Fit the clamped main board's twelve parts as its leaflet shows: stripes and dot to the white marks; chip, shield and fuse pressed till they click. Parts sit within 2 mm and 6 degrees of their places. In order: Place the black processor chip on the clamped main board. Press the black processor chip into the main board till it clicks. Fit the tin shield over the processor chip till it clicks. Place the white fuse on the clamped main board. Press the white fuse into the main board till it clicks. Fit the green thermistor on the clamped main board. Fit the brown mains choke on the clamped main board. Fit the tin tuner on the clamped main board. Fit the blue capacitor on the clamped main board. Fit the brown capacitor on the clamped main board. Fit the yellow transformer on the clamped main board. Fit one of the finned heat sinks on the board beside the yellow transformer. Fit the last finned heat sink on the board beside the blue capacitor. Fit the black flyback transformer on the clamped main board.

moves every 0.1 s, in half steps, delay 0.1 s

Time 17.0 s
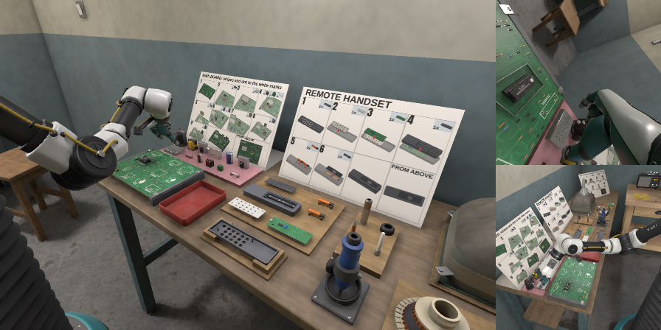C528 R425597485530587539421499562054t515500624i515594625m506544574r490540566l479539559e412563376

hold
hold
hold
R502508499
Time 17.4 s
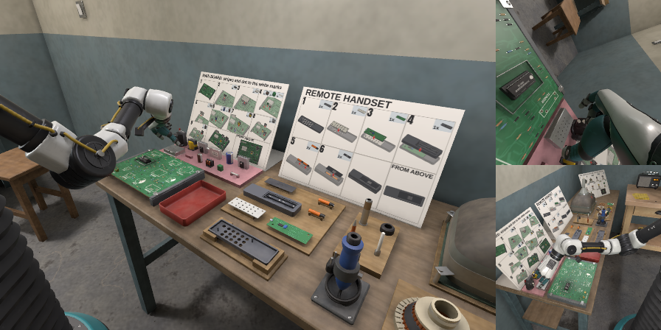C528 R425597485531587539421500561054t515500624i515594625m506544574r490540566l479539559e411564377

R505520502500502500500
R509532505
R509536507
R506532504
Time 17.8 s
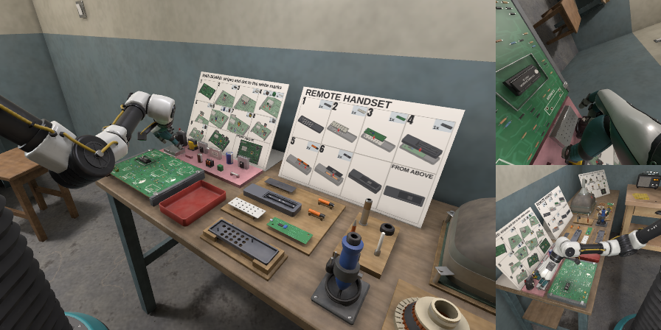C528 R427604486531587539422500562054t515500624i515594625m506544574r490540566l479539559e410564378

R503520503
hold
hold
R497496499
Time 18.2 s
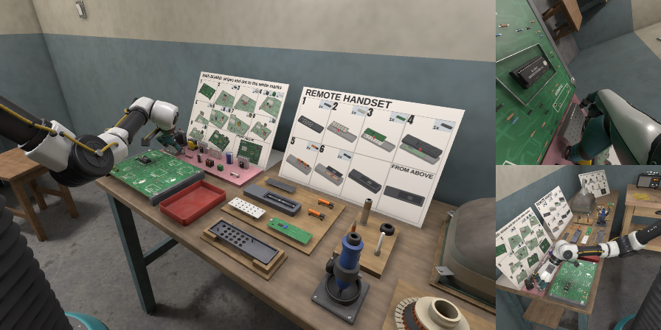C528 R427607487531587539422500562054t515500624i515594625m506544574r490540566l479539559e409564379

hold
hold
Rt500506500i500494500
R497498499
Rt500506500i500494500
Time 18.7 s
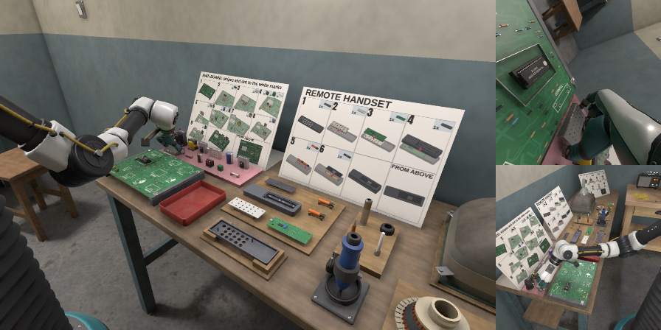C528 R427607487531587539422500562047t515504624i515589625m506544574r490540566l479539559e409564379

Rt500505500i500494500
Rt500501500i500494500
Rt500507500i500493500m500500499r500500499
Rt501516500i501486500m500500497r500500497l500500498
R499494498t501524499i501480499l501500497
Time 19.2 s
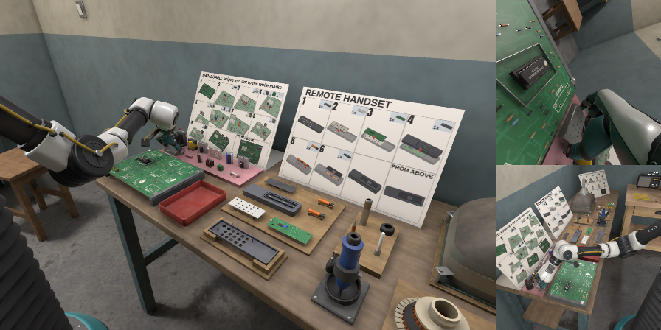C528 R427607487531587539422500562044t515506624i515586625m506544573r490540565l478539559e409564379

R499486498t501522498m500500497r500500497
R496474495t501522498i502478498m500500497r500500497l501501498
R486460482t501521498m500500497r500500497l501501498
R474452463m500500497r500500497l500500498
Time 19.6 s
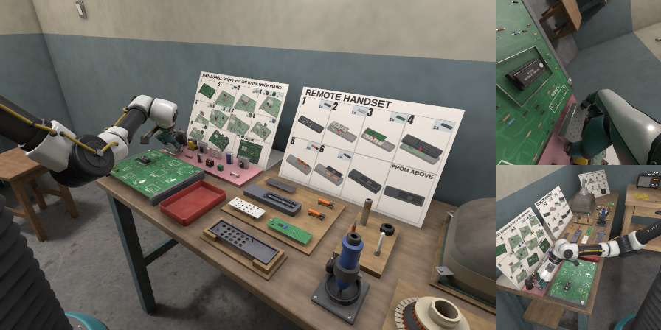C528 R426603486531587539422500562042t515508625i516586626m506544569r490540561l479540555e410564377

R459456441m500500497r500500497l500500498
R449468426
R441480416m500500497r500501498l500501498
R442486418
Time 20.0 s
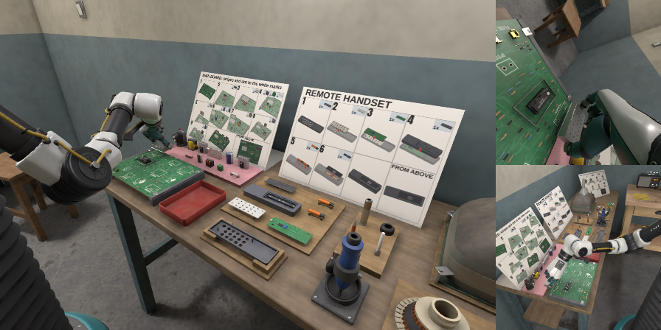C528 R417597472531587539422500562042t515508624i516586626m506544565r490541558l479540553e414566362

R447496426500500500500
R457506442m500501498r499501499l500501499
R473512464
R487514484
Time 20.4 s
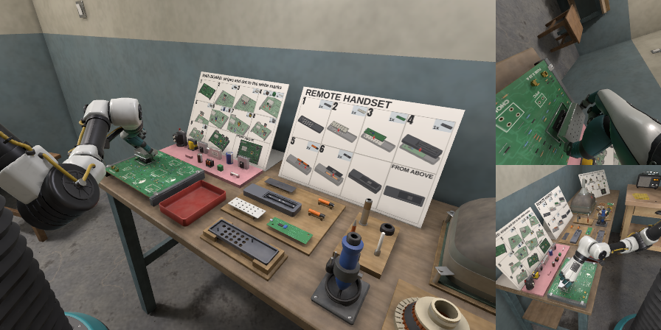C528 R409598459531586539422500562043t515508624i516586626m506545563r490542557l478542551e413568349

R496508495t502521498r500501499
hold
R498498501
hold
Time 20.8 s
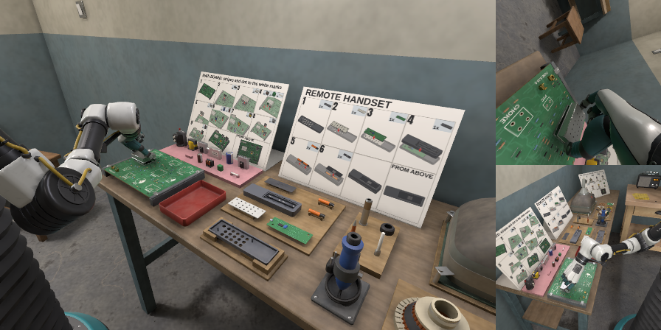C528 R409599459531587539422500562043t515508625i516586626m506545562r490542556l478542551e413568349

hold
R499502498501500502500
R499508498
R499512498
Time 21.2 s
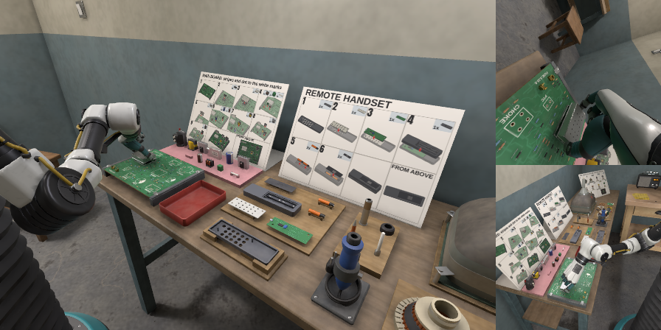C528 R409600459530587539422499562043t515508625i516586626m506545562r490542556l478542551e413568348

R498508501500498500500
R498506501
R500504500
R497506499
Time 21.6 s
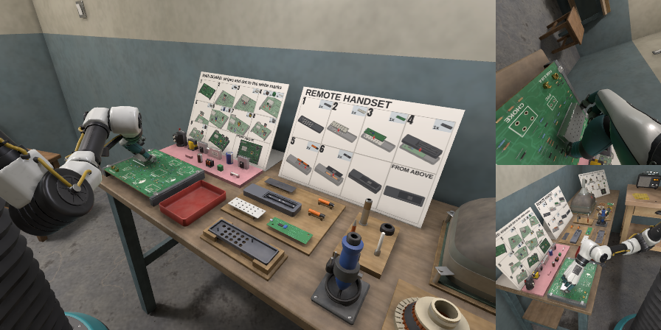C528 R409602459530587539421499562043t515508625i516586626m506545562r490542556l478542551e412568348

R497506499
R497506499
R497506499
R497506499
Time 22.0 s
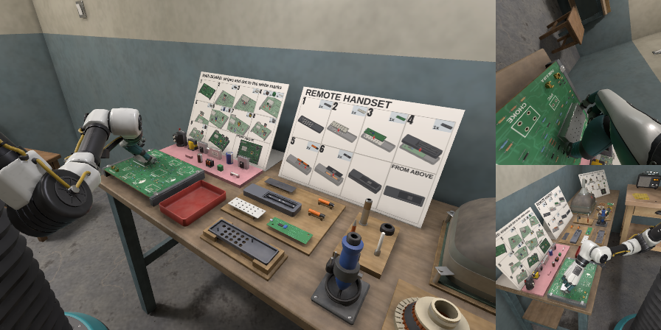C528 R409603459530587540421499562043t514508624i516586625m506545562r490542556l478542551e411569348

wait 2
R498502501500500500500t502511500i501489500
R498498501t501500500i501500500
Rt500498500i500502500
R497496499t500496500i500504500
R497486499t500494500i500507500m500499503r500499502l500499501
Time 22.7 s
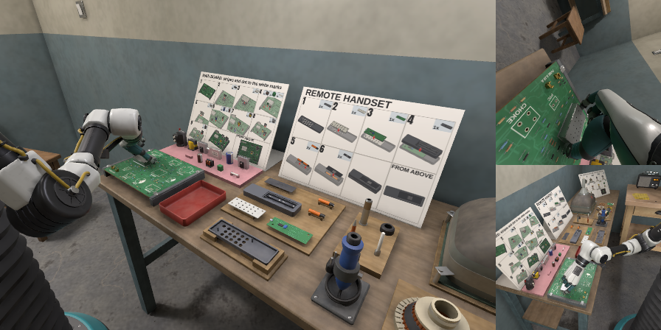C528 R409603459530586540421499562047t514505624i516588625m506545562r490542556l478542551e411569348

R497474499t500494500m500499506r500497503l500500503
R497468499t501497500i500503500m500500506r500499506l500499503
R497468499m500500506r500499504l501498506
R498478501m500500505r500500503
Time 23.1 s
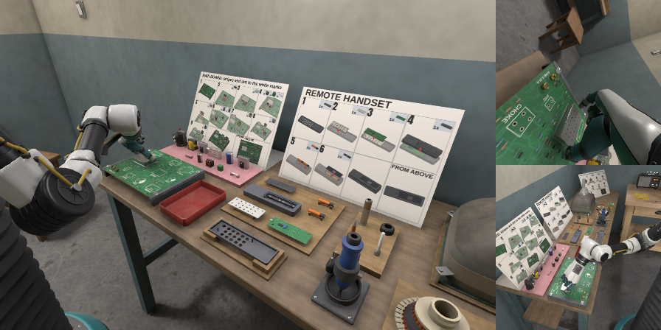C528 R409599459530586540421499562055t515499624i516594625m506544568r490540561l478541554e414567348

Rm500499504r500500502l500500503
Rm500500503r500500502l500500502
Rr500500502
Rm500500501r500500502
R504492500501502502500t500512500i500488500r500500502
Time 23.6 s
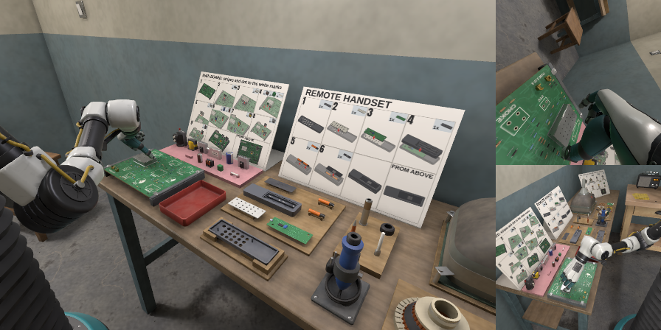C528 R409597459530587540421499562055t515499624i516594625m506544574r490540565l478539559e414567348

R514486503500508506500
R533482508498516512500t500511500i500489500
R553484515498524518500t500510500i500489500
R566486521498530522500t500510500i500488500
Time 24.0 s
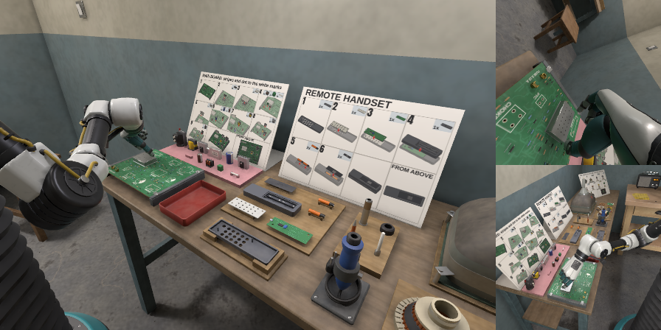C528 R413595460528589537426495568035t515512625i516581626m506544574r490540566l478539559e422562349

R571490521497532525500t500509500i500488500
R573492521497530525500t500509500i500487500
R573494521499530524500t500510500i500494500
R573496521498532522500i500496500
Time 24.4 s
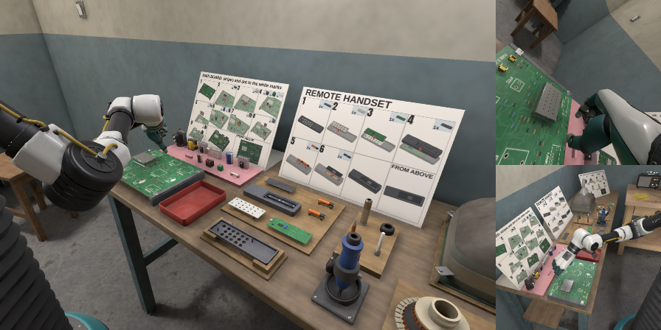C528 R428594464519593530444485582015t515524625i516565626m506543574r490540566l478539559e430554352

R574498518498532522500t500505499i501492498m500500499r500500499
R574496514498530522500t500504500i500498500m499500500r500501500
R576498507497530525500t500505499i500495499m500500499r500500499
R577496499497532525500t500512497i501489497m500500497r500500498l501500498
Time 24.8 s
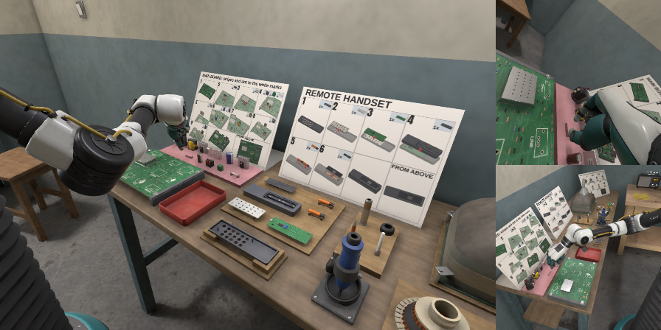C528 R443594468509596525467480592005t516531624i516560625m506543574r490540566l478539559e434549356

R576498491498532522500t499500500i499502500m500500501r500500501l501500500
R573496484498532522500r500500501l500500501
R570498475498532522500m500500502
R567498467498530522500
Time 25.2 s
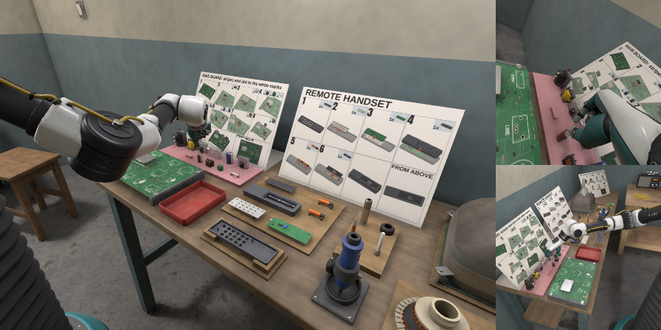C528 R458594466497598522492478597003t515534624i516560625m506544575r490540566l479539560e439542356

R564498462496530523500
R561498454497530525500
R557498449497530525500
R553498444498530522500
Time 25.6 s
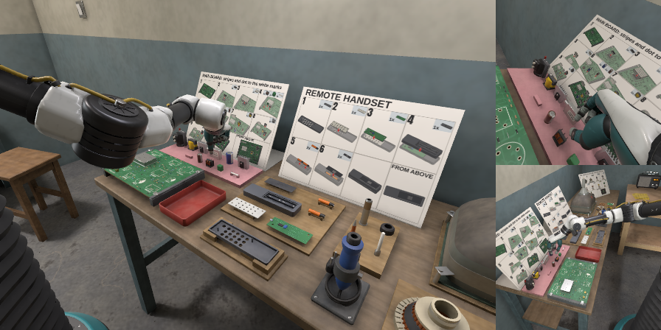C528 R472595458485596522517481597005t515532624i515561625m506544575r490540566l478539560e445533352

R551498443498532522500
R547500440496532523500
R547502440497530525500
R548504442497530525500
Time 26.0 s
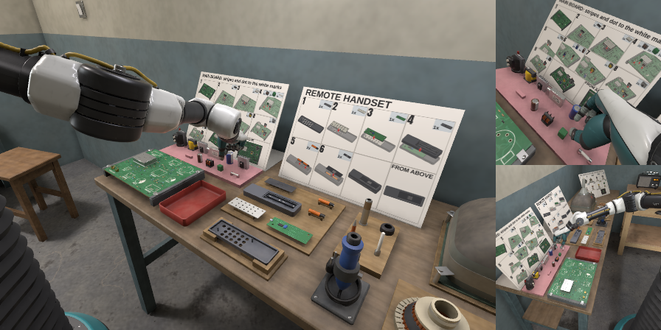C528 R482596447474594524540487591005t515532624i515561625m506544575r490540566l478539560e450519348

R550506441496530523500
R540508450495528521500
R528512461496522517500
R513510478498512512500
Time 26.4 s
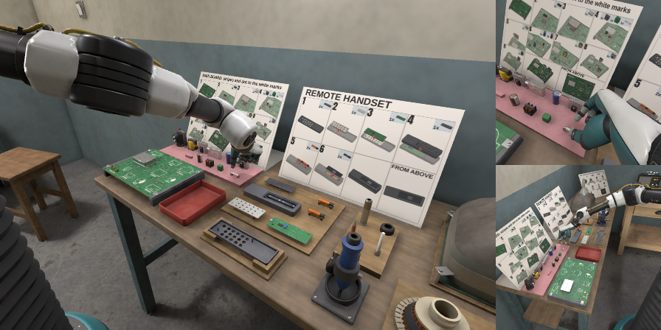C528 R492598437465589529559497581005t515532624i515561625m506544575r490540566l478539560e451516348

R504504488500506504500
hold
hold
hold
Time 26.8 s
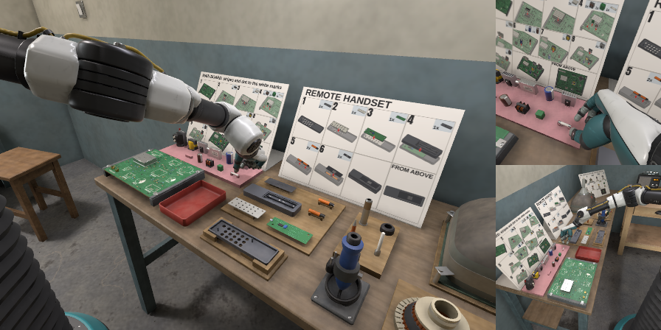C528 R493599435463588530562500578005t515532624i515561625m506544575r490540566l478539560e450517348

hold
hold
R495494498
R495492498
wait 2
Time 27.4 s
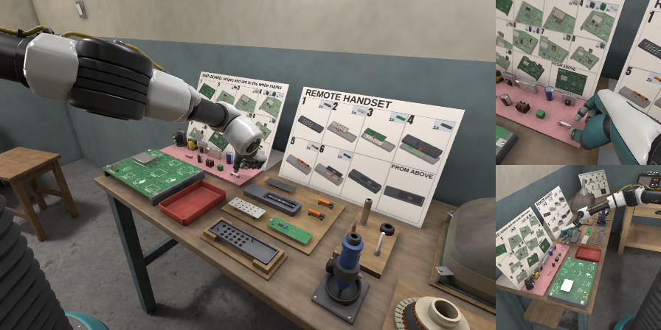C528 R493599435463588530562500578005t515532624i515561625m506544575r490540566l478539560e450516348

hold
R493506503
R487518511
R481530518
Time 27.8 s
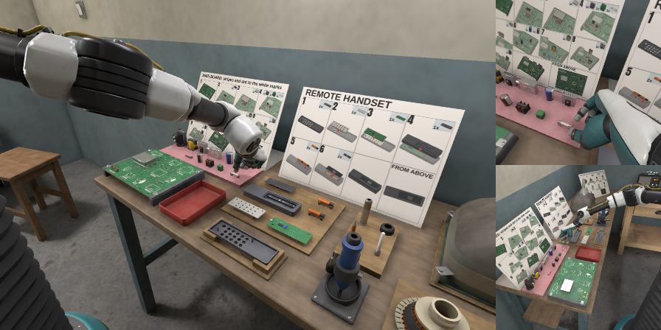C528 R492600435463588530562500578005t515532624i515561625m506544575r490540566l478539560e449520348

R479534523500500500500
R482528520
R488516513500500500500
R493504505
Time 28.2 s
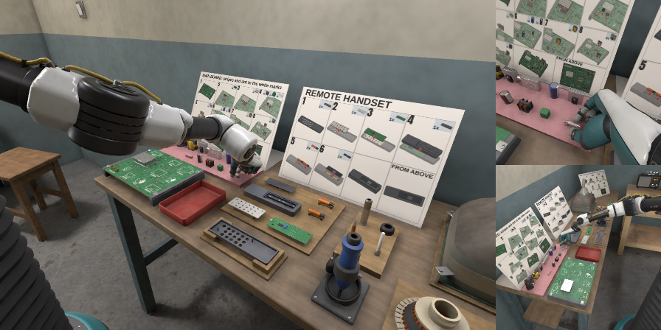C528 R489607440463588529562500578005t515532624i515561625m506544575r490540566l478539560e445532349

hold
R495498498
Rt500499500
hold
Rt500504500i500496500
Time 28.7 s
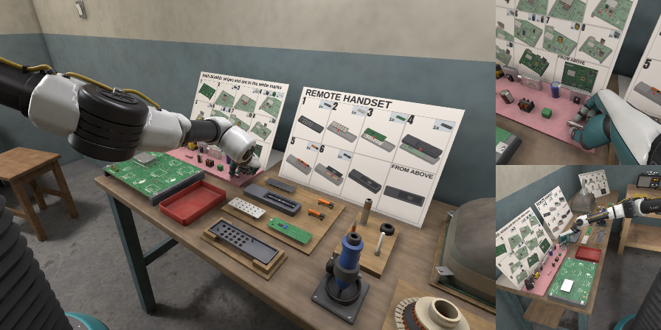C528 R489608440463588529562500578004t515533624i515561625m506544575r490540566l478539560e445532349

Rt500503500
Rt500504500i501495500
Rt500503500i501495500
Rt499503500
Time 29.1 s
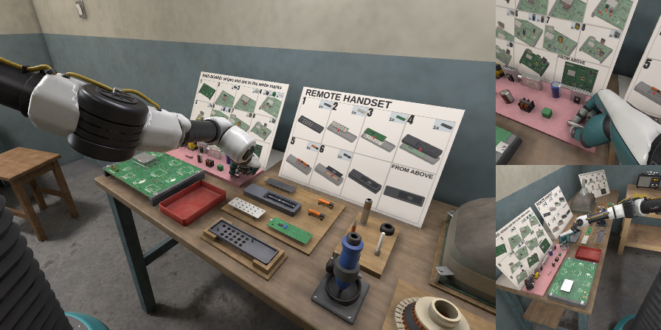C528 R489608440463588529562500578000t516537624i516556626m506543575r490540566l478539560e445532349

Rt499504500i499500500
Rt499501500i500497499
Rt500505498i501492497m500500498r500500499l500500499
Rt500507497i502489496m500500497r500500497l501500497
Rm500500497
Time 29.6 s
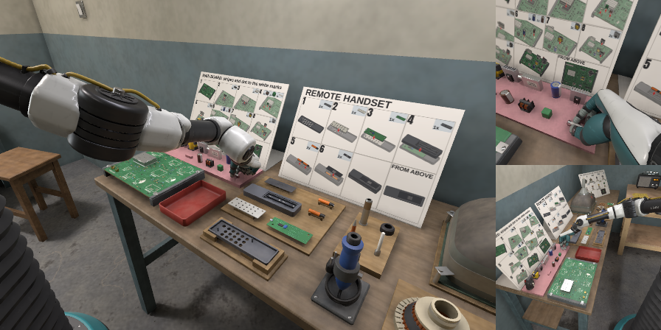C528 R489608440463588529562500578000t516538624i516555625m506544573r490540565l478539559e445532349

Rt500508497m500500497r500500497l501501497
Rt500507498m500500497r500500497
Rm500500497r500500497l500500498
Rt500504499i501494498m500500497r500500497l500500498
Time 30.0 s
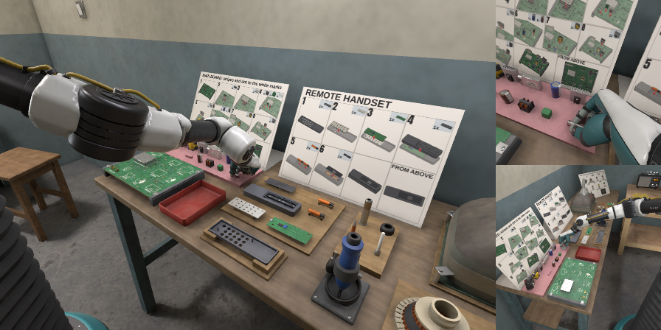C528 R489608440463588529562500578000t516538624i516555625m506544569r490540561l479540555e445532349

Rt499505498i501493498m500500497l500500498
R497494499t499507498i501491497m500500497r500501498l500501498
R497484499t500507498m500500497l500501498
R492472501t500506498i501492497m500501498r500501498
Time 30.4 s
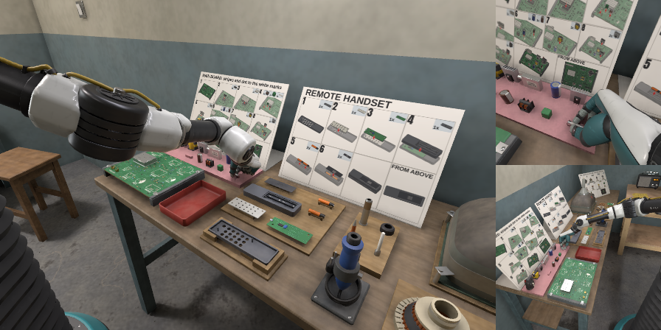C528 R489607440463588529562500578000t515538624i516554625m506544565r490541558l479541553e445531349

R473462513t500504499i501495499r499502499
R448458527t500504499i501496499m500500501r499501501l500500501
R424464543500502500500m500499503r500500502l500499502
R408474551
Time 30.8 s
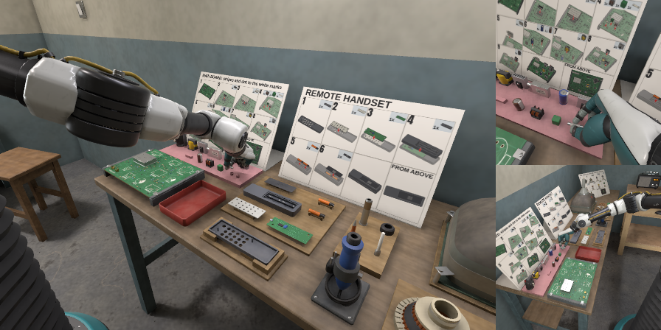C528 R481600445463588529562500578000t515537624i517554626m506544566r490542558l478541553e448525346

R402482556
R400486557t501506498i500495498r500500501
R398488553502502499500t501507498i500494498
R396490548i501493498m500501499r500500499l501501499
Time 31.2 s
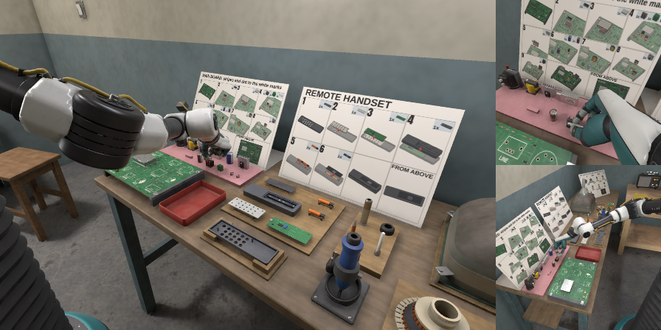C528 R461598456463588530563500578000t515537624i516554626m506544567r490542560l478540554e442538346

R396492535500502500500t501508497i501492497m500501498r500501498
R390492526501502502500m500500497r500501498l500501498
R388492510t501507498m500500498r500501498
R387492497500502500500t501508498m500500498
